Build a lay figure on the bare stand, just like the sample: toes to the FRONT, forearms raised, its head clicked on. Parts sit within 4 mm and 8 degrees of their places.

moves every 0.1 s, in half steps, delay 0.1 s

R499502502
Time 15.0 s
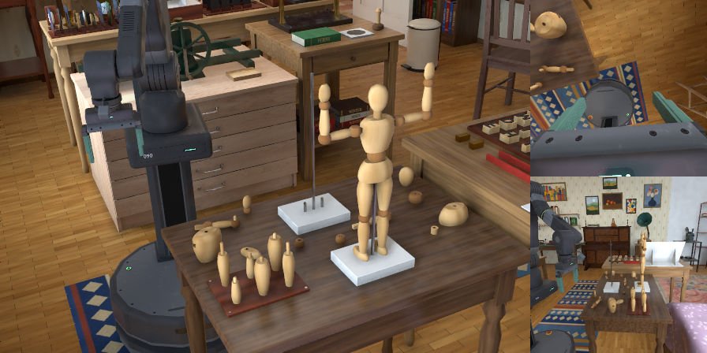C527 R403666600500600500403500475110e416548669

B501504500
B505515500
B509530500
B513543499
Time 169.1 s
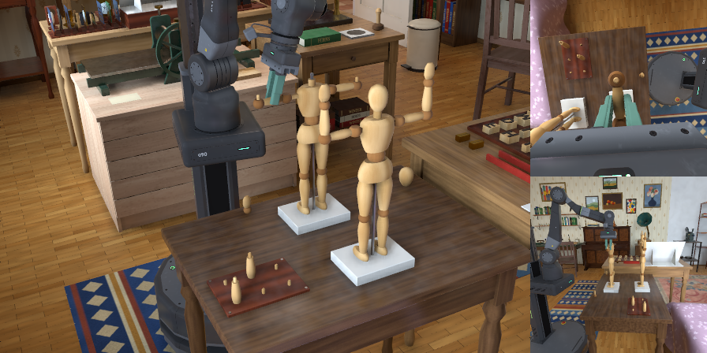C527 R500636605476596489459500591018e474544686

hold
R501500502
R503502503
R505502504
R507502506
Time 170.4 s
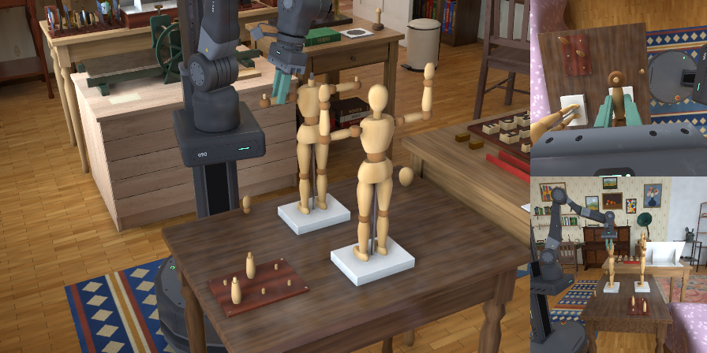C527 R504636606476597489459500591018e475544686

hold
R498502501500500500514
hold
hold
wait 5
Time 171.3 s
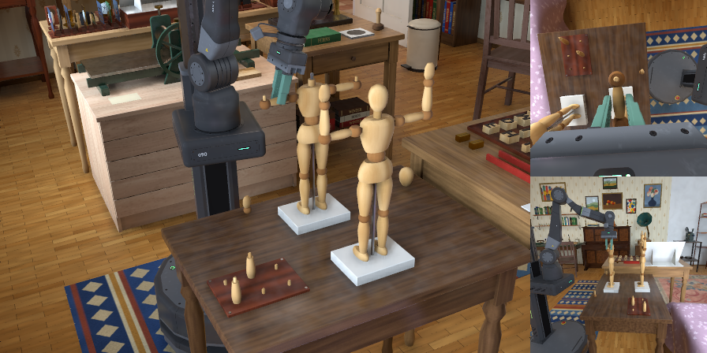C527 R504636606476597489459500591032e475544686

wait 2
R501492502
R505474505
R510456503500498500500
R513446497500496500500
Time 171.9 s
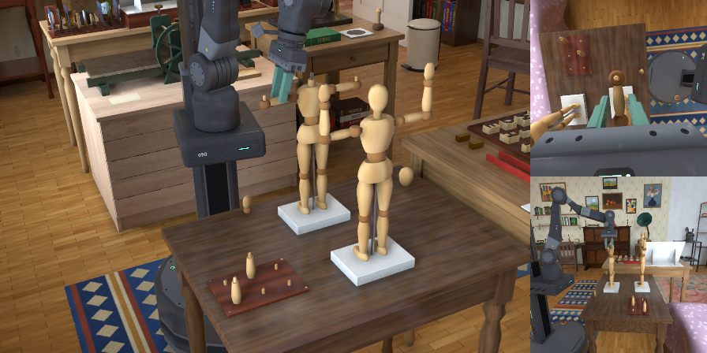C527 R504633607476597489459500591032e475544687

R510450478500486500500
R503460451500472500500
R494484426500460500504
R484514410500450500500
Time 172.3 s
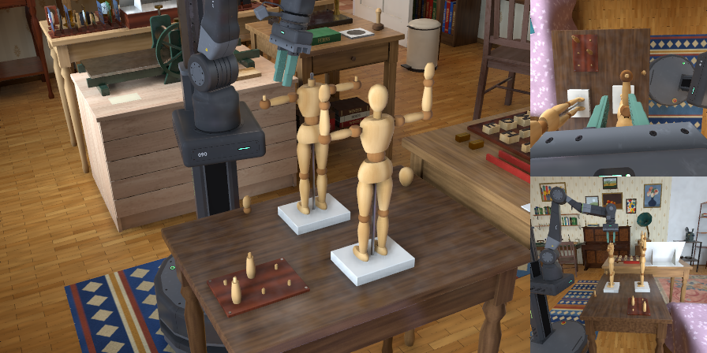C527 R506623601478597487448500586032e475544686

R470542406500446500508
R463564411498446499500
R459578416498448499503
R459586424498450499500
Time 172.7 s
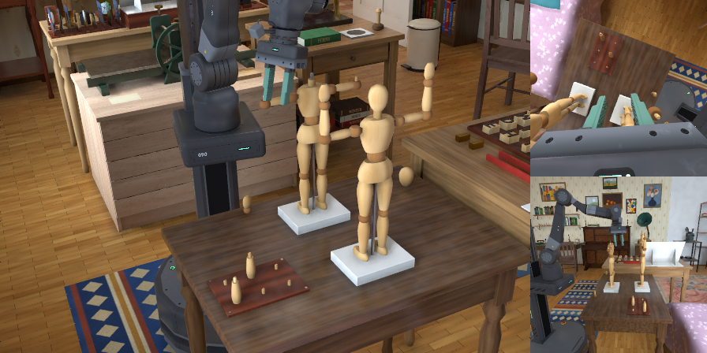C527 R501630582484597480420500560040e477548675

R458592428498452499500
R459594430498452499500
R461596433500454500500
R460598435500456500500
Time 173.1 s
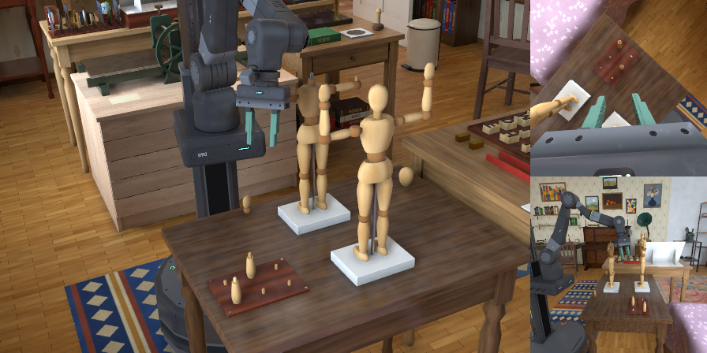C527 R493649565493597475404500527043e477554661

R462600435498456499500
R464600438498458499500
R465600438498460499500
R467602439498460499500
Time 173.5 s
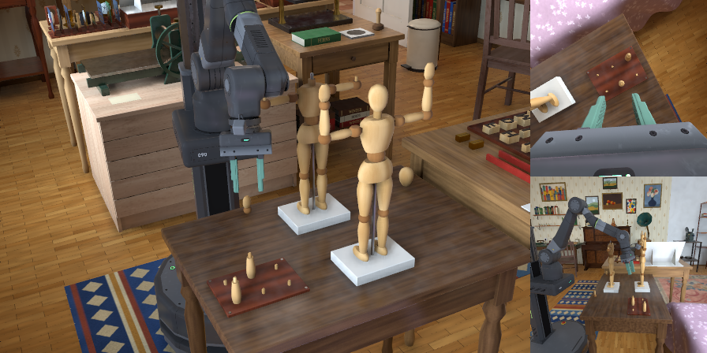C527 R485670551501597475400500495043e476565644

R469604439498460499500
R471604440500462500500
R476600445500466500500
R482592453498472499500
